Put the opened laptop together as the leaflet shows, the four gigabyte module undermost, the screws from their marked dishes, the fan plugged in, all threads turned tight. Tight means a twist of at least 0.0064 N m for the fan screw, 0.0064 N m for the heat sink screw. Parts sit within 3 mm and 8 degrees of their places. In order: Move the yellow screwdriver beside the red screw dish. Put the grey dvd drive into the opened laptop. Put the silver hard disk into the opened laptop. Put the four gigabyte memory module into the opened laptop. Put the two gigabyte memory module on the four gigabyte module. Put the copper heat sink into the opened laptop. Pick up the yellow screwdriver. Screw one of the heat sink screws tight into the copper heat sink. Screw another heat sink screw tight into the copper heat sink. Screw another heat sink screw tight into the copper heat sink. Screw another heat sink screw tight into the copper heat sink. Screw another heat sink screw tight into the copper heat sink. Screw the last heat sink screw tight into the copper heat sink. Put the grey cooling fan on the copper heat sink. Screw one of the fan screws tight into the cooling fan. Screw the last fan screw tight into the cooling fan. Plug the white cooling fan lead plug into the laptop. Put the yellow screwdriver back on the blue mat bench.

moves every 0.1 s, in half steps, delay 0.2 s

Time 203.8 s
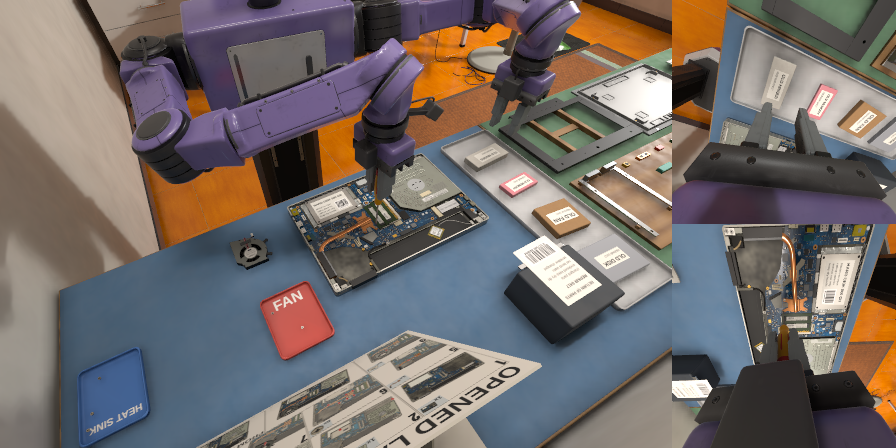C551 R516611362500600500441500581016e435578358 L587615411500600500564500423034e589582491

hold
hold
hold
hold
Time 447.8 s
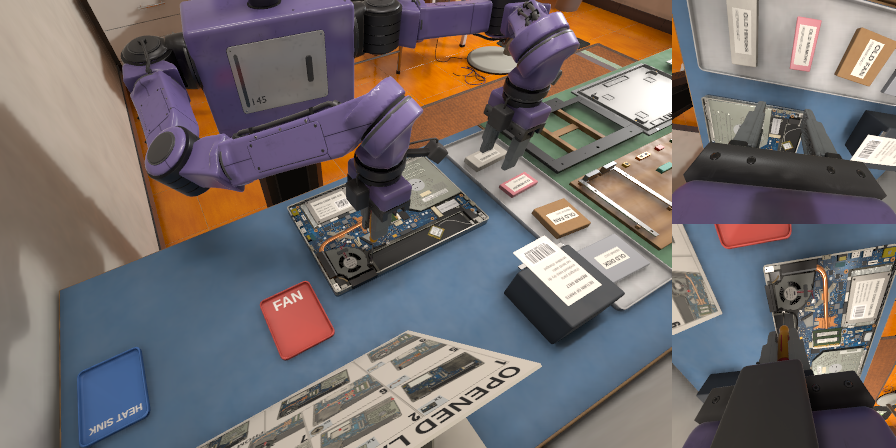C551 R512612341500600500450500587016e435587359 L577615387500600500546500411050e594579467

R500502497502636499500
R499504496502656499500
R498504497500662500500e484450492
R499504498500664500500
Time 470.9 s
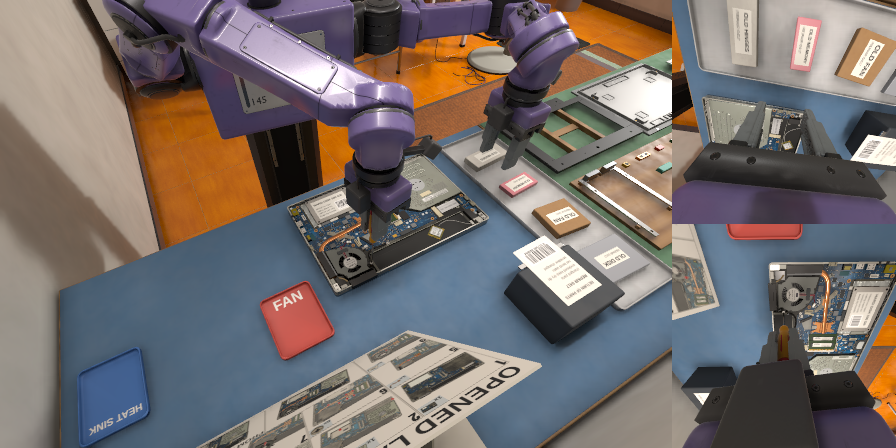C551 R512613341501600500448500585016e440536379 L577615387500600500546500411050e594579467

R500504500500510500500
hold
hold
hold
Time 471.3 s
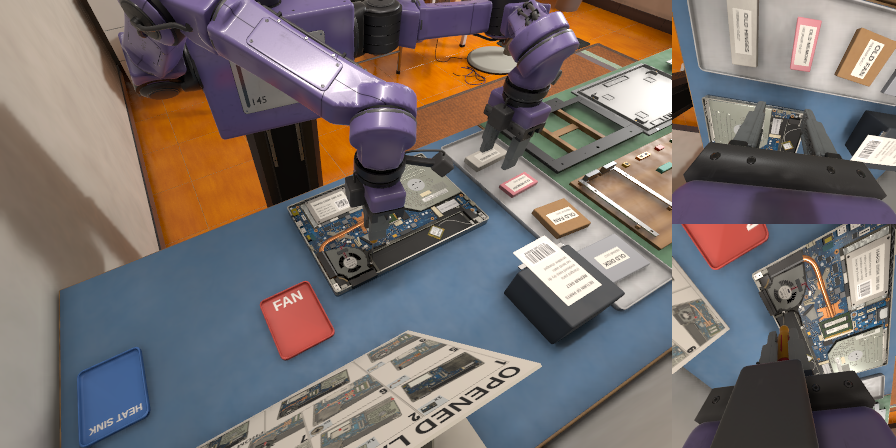C551 R512613341500600500476500597016e442535382 L577615387500600500546500411050e594579467

hold
hold
hold
hold
hold
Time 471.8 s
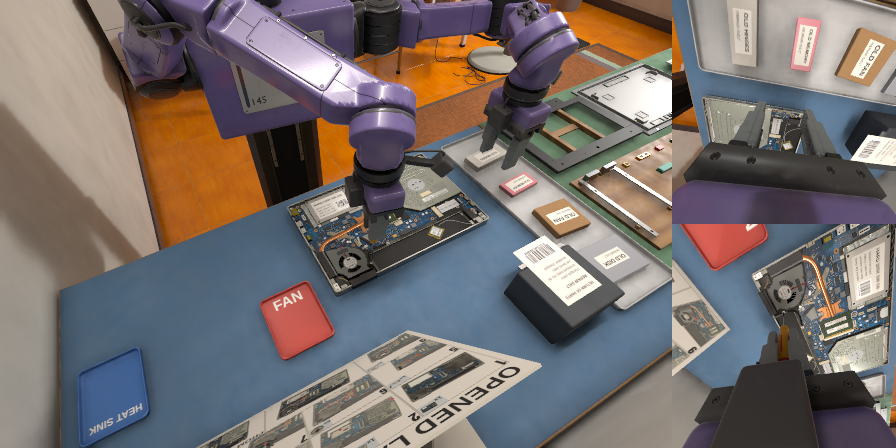C551 R512613341500600500477500597016e442535382 L577615387500600500546500411050e594579467

hold
hold
hold
hold
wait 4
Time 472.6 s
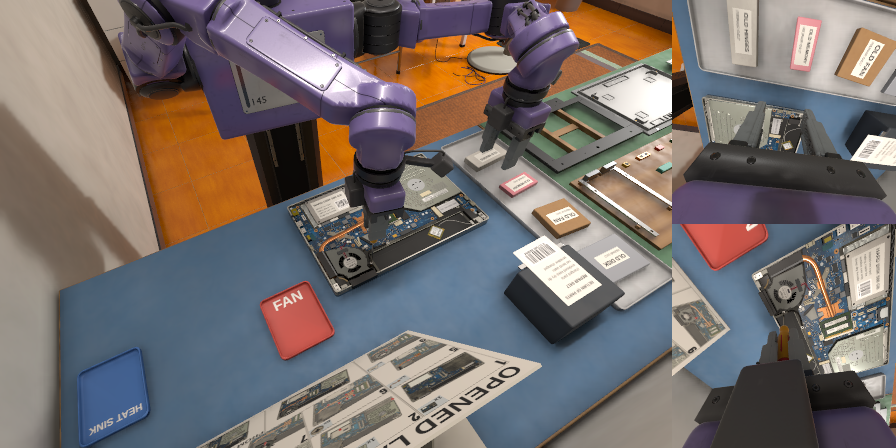C551 R512613341500600500477500597016e442535382 L577615387500600500546500411050e594579467

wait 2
R500494500500450500500
R500486503500400500500e478508472
R500484503500358500500e468514459
R497488502500340500500e466520453
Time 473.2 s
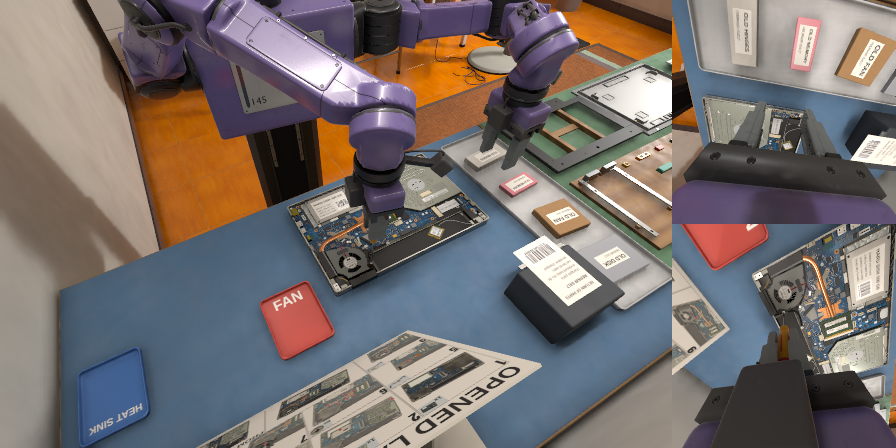C551 R512613341500600500473500596016e442535381 L577615387500600500546500411050e594579467

R496492501500334500500e468526454
R497498500500332500500e470532455
R497498500500332500500
R496500498500330500500
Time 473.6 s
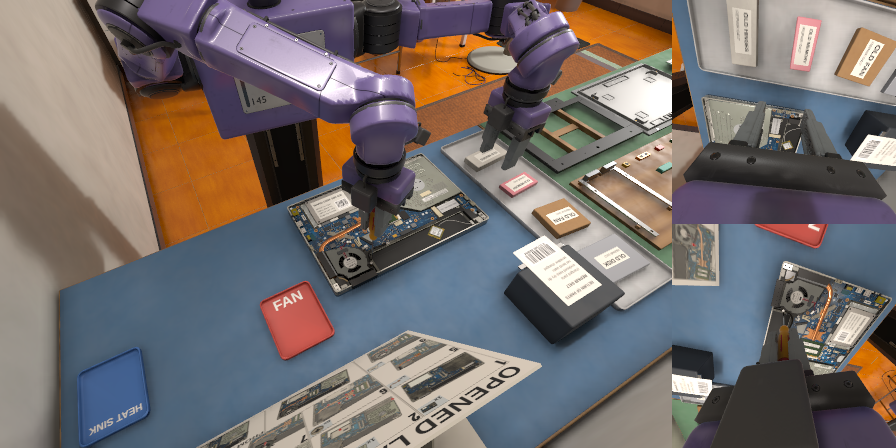C551 R512611342500600500413500549016e437538375 L577615387500600500546500411050e594579467

R496500498500330500500e478542459
R496500498500330500500
R498500497500332500500e482550461
R498500497500332500500
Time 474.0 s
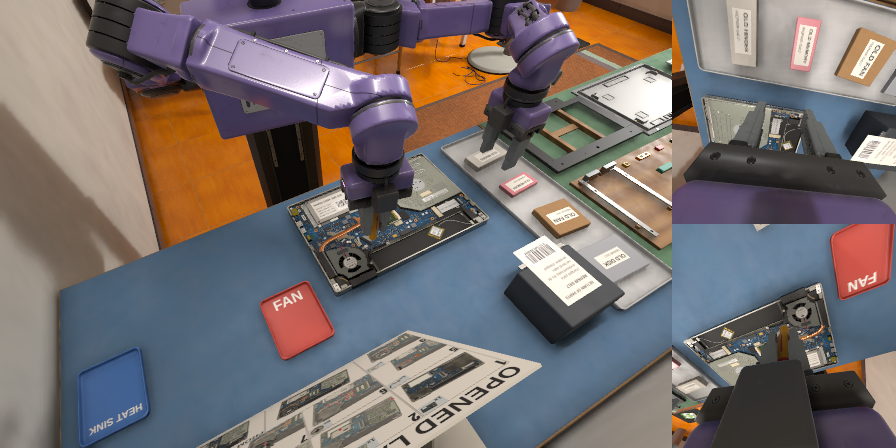C551 R511611342500600500407500463016e433543369 L577615387500600500546500411050e594579467

R500504497500332500500e490554467
R500508497500338500500
R499514498500380500500
R499516498498436501500
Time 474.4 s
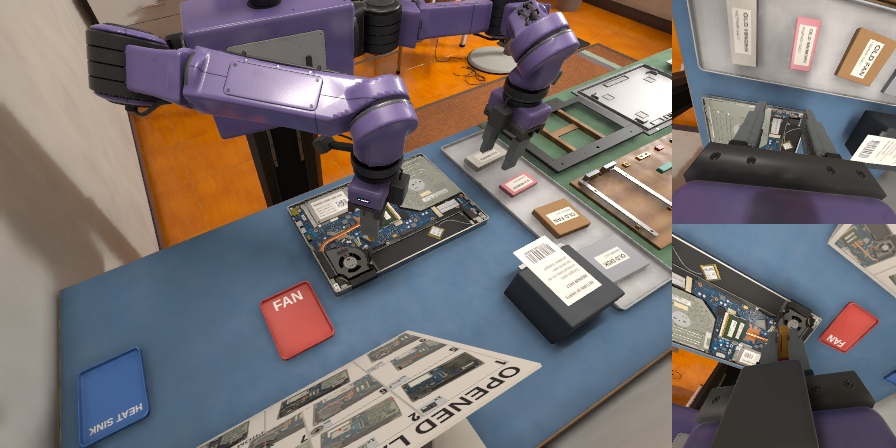C551 R511611341500600500471500404016e430550363 L577615387500600500546500411050e594579467

R498512501498514501500e500504500
R500508503500580500500e505484509
R500504503500624500500e505470516
R500504503500644500500
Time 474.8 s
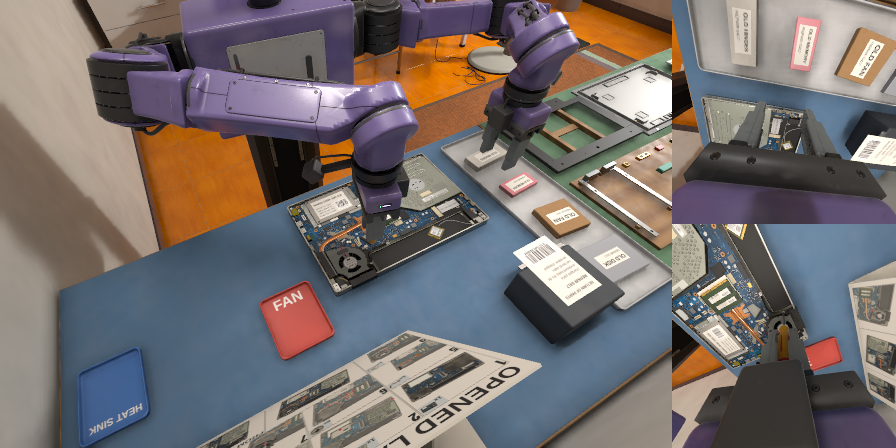C551 R511613341500600500517500402016e429555361 L577615387500600500546500411050e594579467

R501506502501652502500
R501506502501656502500e516456530
R501506502501658502500
R501506502500658500500e518462532
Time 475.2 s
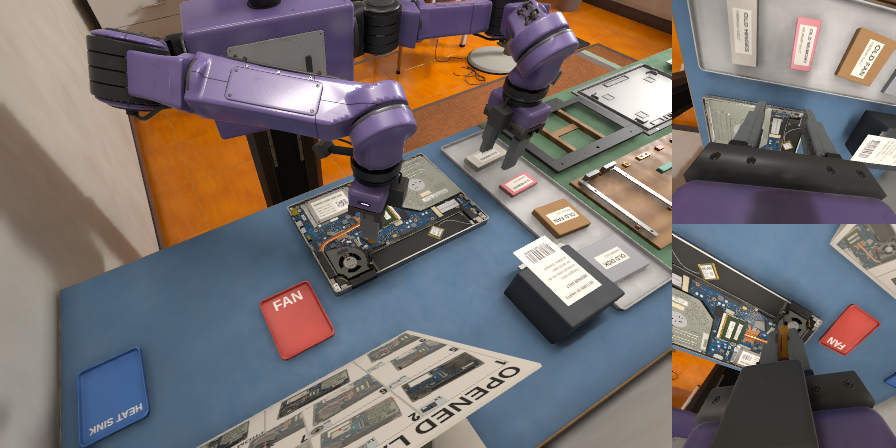C551 R511613342500600500453500412016e430550364 L577615387500600500546500411050e594579467

R501506502500658500500
R503506500500656500500
R502506499500656500500e525468539
R502506499500658500500
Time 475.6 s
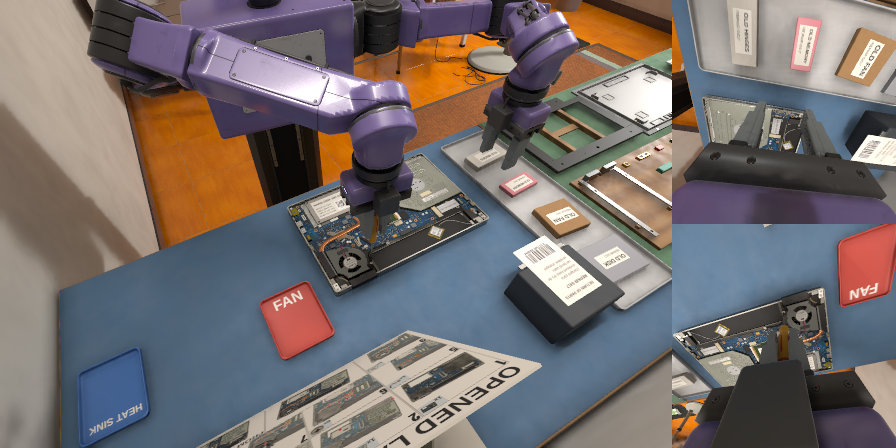C551 R511613342500600500403500474016e433543369 L577615387500600500546500411050e594579467

R502506499500658500500
R502506499500650500500e527478537
R502504499500612500500
R502504499500568500500
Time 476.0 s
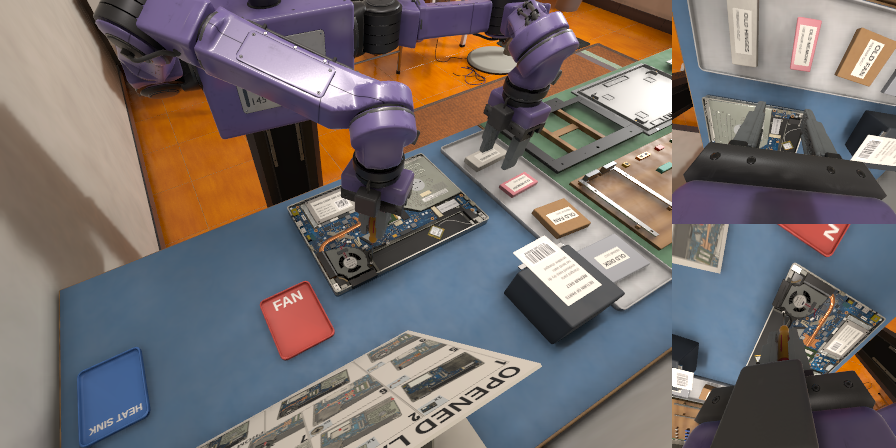C551 R512613342500600500415500552016e437538375 L577615387500600500546500411050e594579467

hold
hold
hold
hold
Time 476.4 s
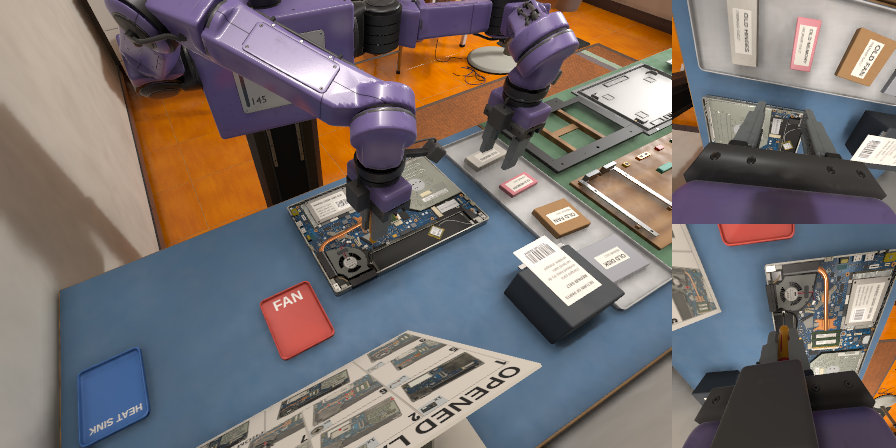C551 R512613342500600500448500585016e440536378 L577615387500600500546500411050e594579467

R500496500 L487490493
R500488500 L469482486502498499496
R500482500 L438482473503496495500
R497476500 L408488461505494493496
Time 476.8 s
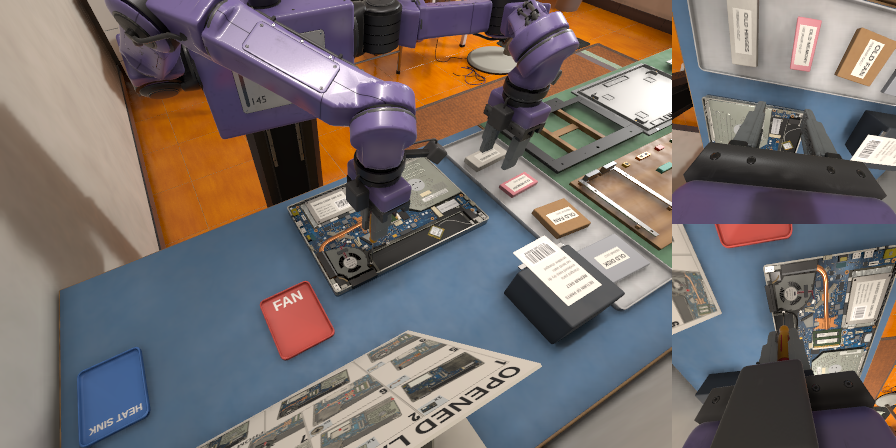C551 R512613342500600500449500586016e440536379 L576615387500600500546500411050e594579467

R486468496500496500500 L382500450505492491500
R473460491500490500500 L366508443505492491496e481486375
R442452482500480500500 L358518439505490491500e470490365
R413448474500470500500 L355524439505490491496e457490358
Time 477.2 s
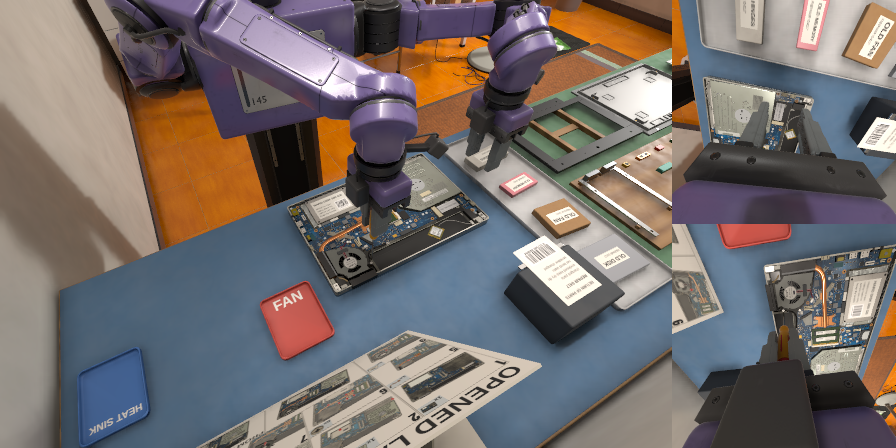C551 R512610342500600500449500586016e439535379 L565613382503600502548500412042e594577456

R384444466500458500500 L354528437505490491500e444486358
R365446461501452502500 L352532438505492491496e433490360
R353448458501446502500 L353536440505492491500e418488364
R346452456501444502500 L353542440505490491496e407494369
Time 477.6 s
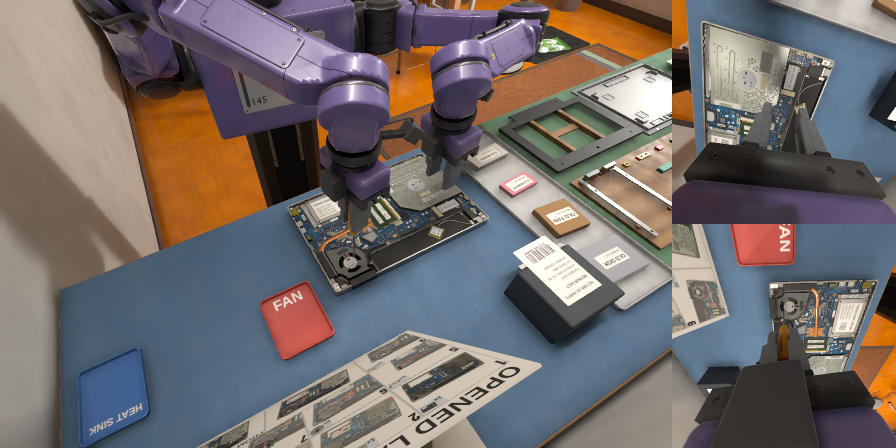C551 R501602338500600499438501579016e429530378 L543616372508600506553501415034e589575435

R343456456501444502500 L359546441505490491500e400502380
R343458456501444502500 L366548443505490491496e393508390
R343462456501444502500 L385552451
R346466456501444502500e373524501 L406552462503494495500
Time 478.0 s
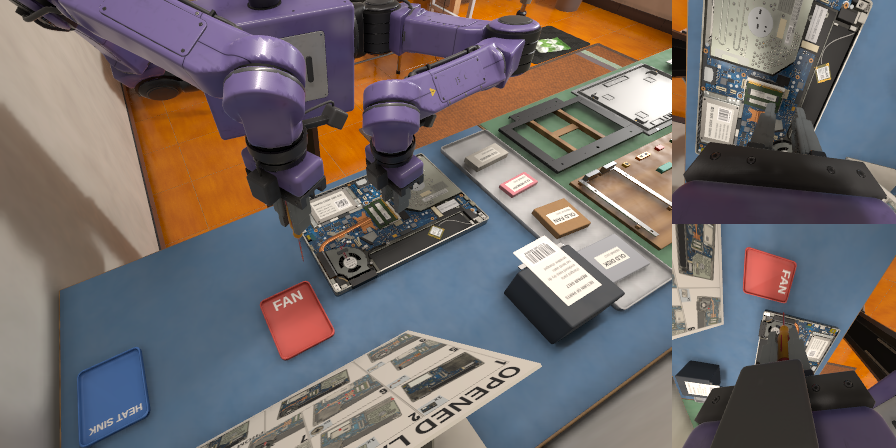C551 R478595332501600500418501558016e408526376 L521622363513599510557501418026e575573415

R355468459501448502500e387528502 L440550476
R372472463500454503500e404530504 L466542486
R399480472500464503500 L487530493
R428486480500474503500
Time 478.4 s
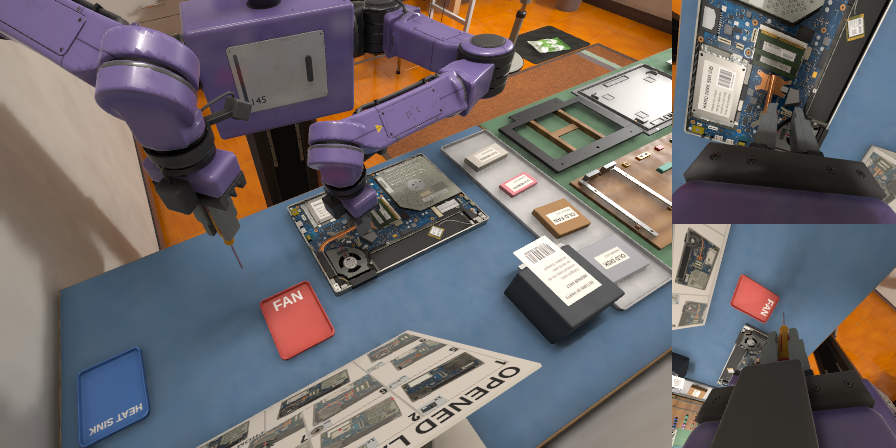C551 R455589325501600500405501532016e388529376 L505629356517598513560500420022e561576402

R457490488500484503500
L501502502
hold
hold
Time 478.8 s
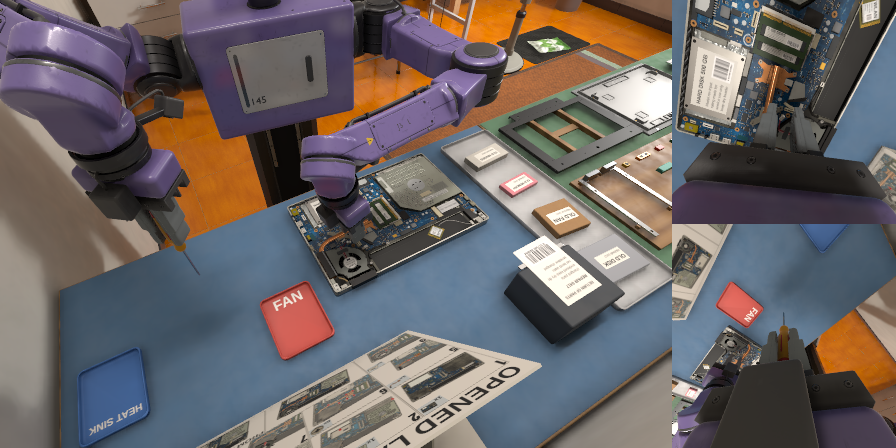C551 R442586321500600500401500516016e379532377 L504633355517598513560500420022e560578401

L500500500
hold
L500502500500500500493
R500500500 L500510500
L500518500500500500493
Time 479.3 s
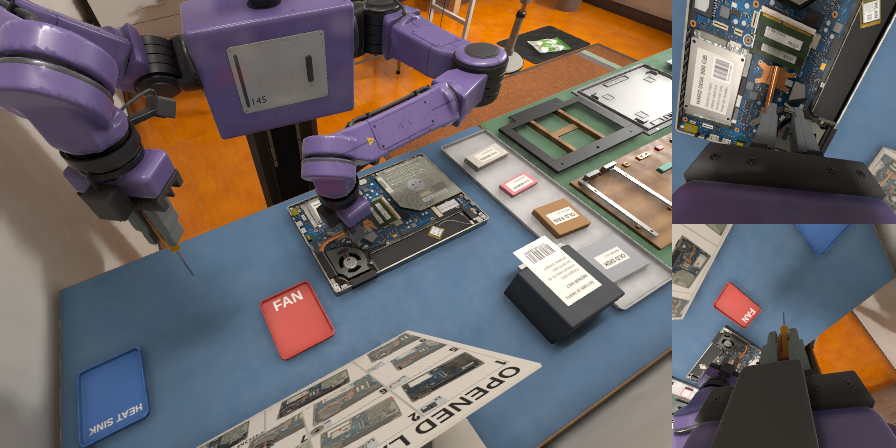C551 R440586321499600500401499514016e379532377 L504633356517598513560500420022e560578401

L500524500
L500526500
hold
hold
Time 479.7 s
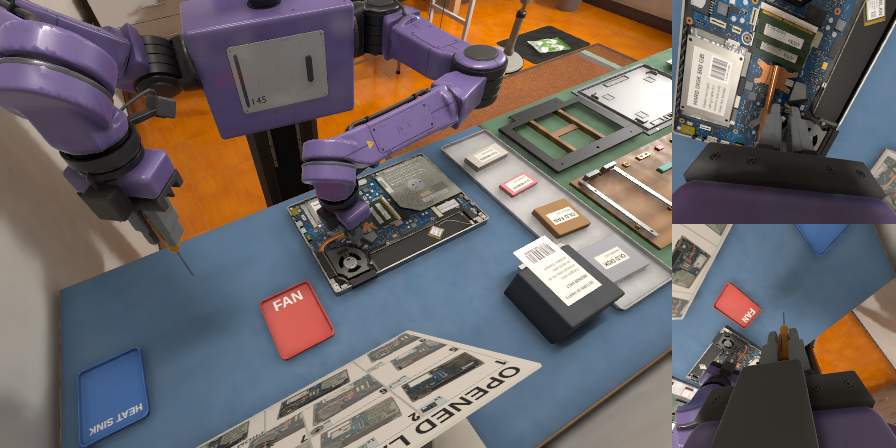C551 R440586321499600500401499514016e379532377 L504635356517598513560500420013e560579401

hold
hold
L500500500500500500487
hold
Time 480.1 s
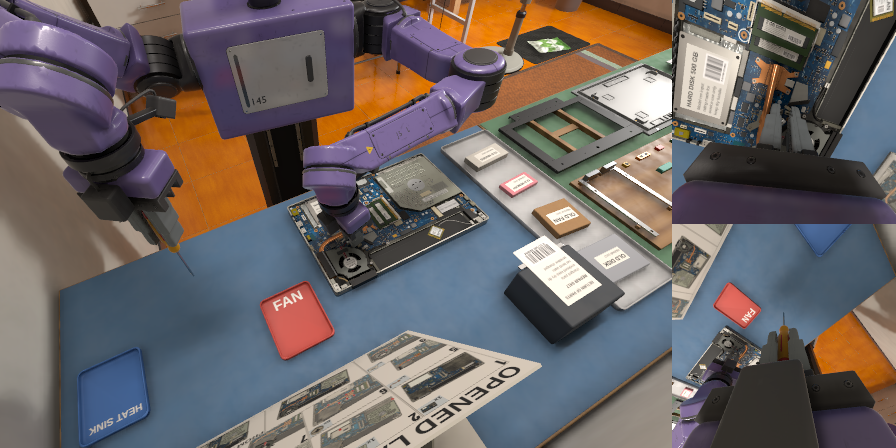C551 R440586321499600500401499514016e378532377 L504637355517598513560500420013e560581401

hold
hold
hold
hold
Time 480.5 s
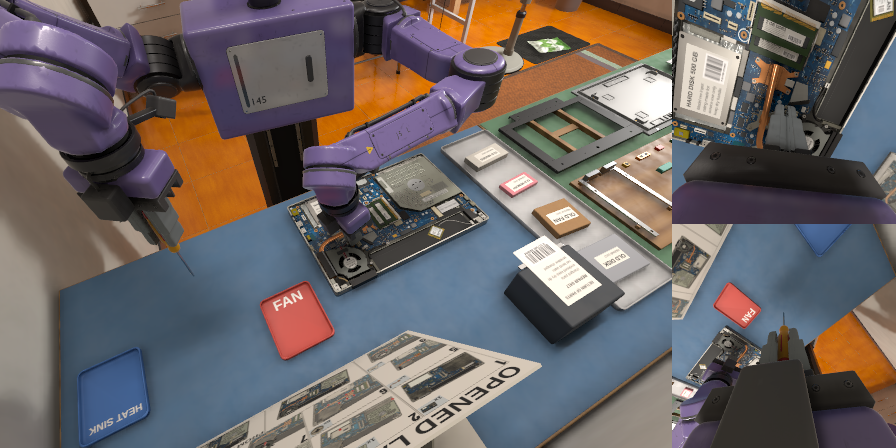C551 R440586321499600500401499514016e379532377 L504637355517598513560500420003e560581401

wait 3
L502500499500518500500
L502500496500534500500e501518502
L502500496500536500500
L502502499
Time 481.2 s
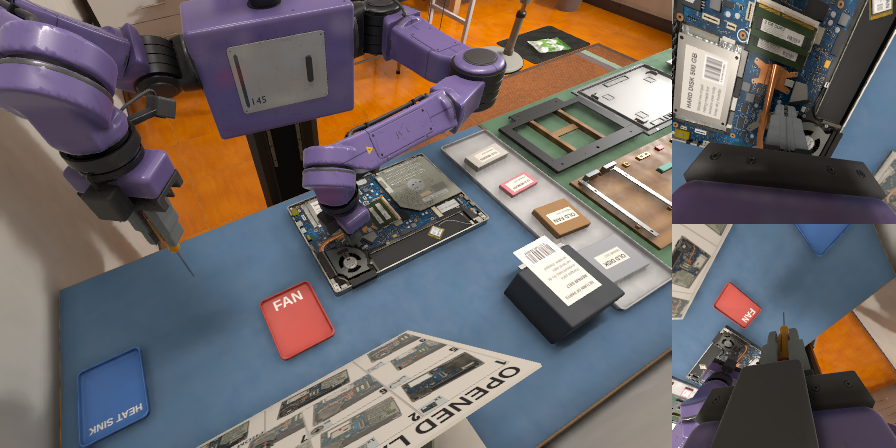C551 R440586321499600500401499514016e378532377 L504637355517598512557500418003e560581401

L500504500
L501506502
L501510502
L501514502
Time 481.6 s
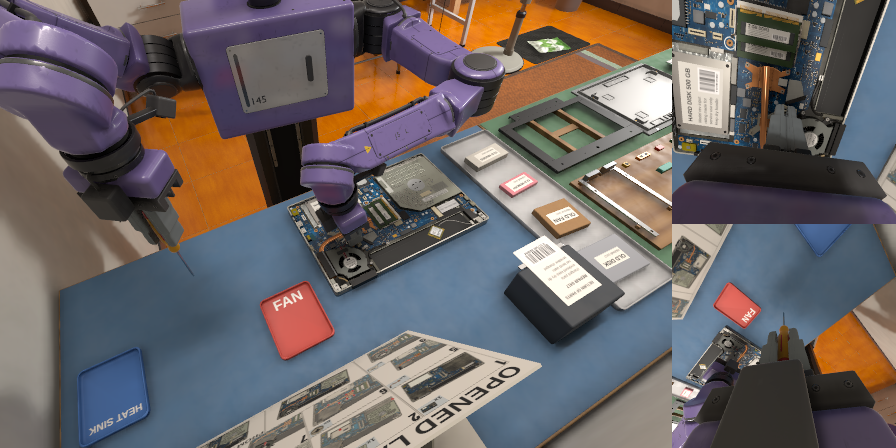C551 R440586321499600500401500514016e378532377 L504637355519598510546500411003e560583401

L503518500
L503522500
L504524502
L504526502
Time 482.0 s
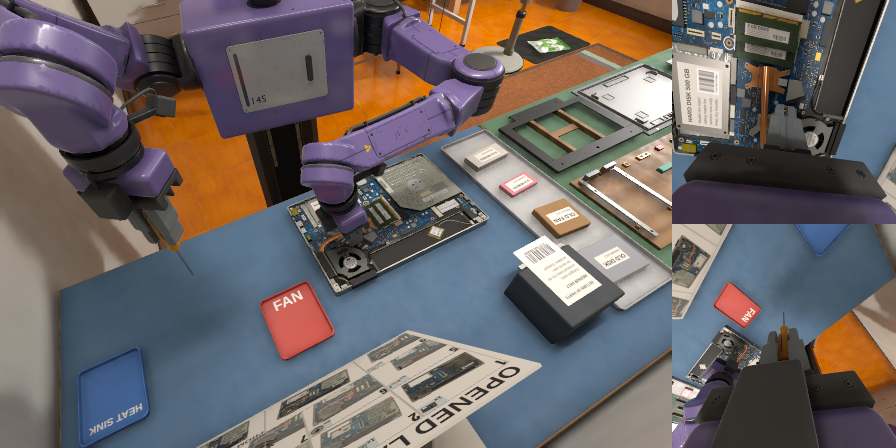C551 R440586321500600500401500514016e378532377 L504638355518598509545500411003e560583401

hold
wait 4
L503520500
L501512502
L501506502
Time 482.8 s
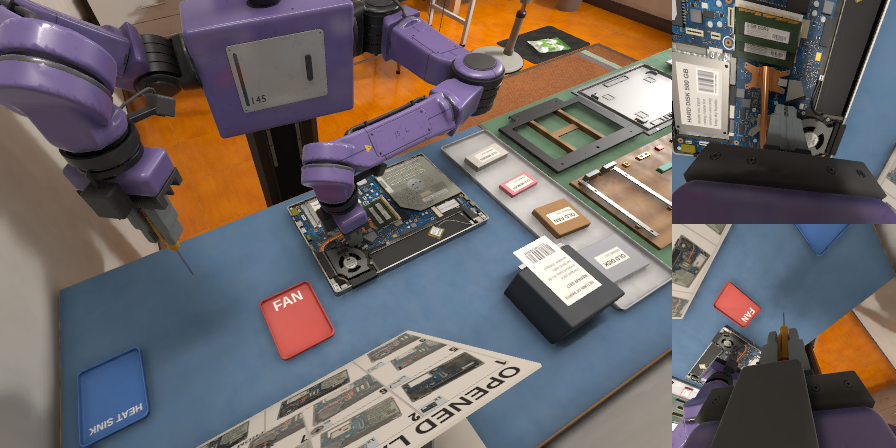C551 R440586321500600500401500514016e378532377 L504638355518598509545499411003e560583401

L500500500502500499510
L500498500
hold
hold
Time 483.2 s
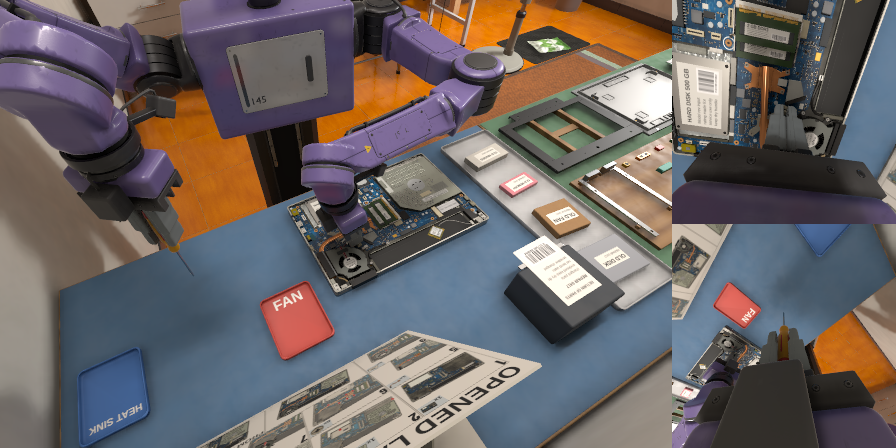C551 R440586321499600500401499514016e378532377 L504638355518598509545500411013e560583401

L500496500
L500486500
L500474500e499488498
L500466500e501482502
L500466500e500486500
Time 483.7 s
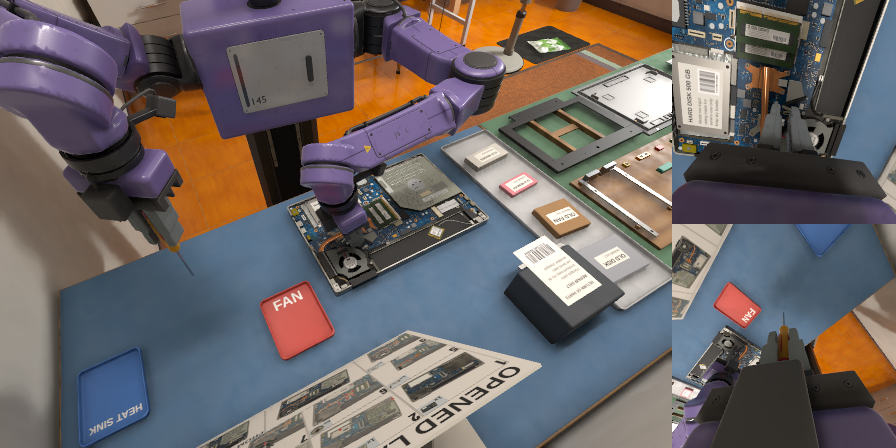C551 R441586321499600500401499514016e379532377 L504637355519598510545500411013e560582401

L500474500e500488500
Le501490502
hold
hold
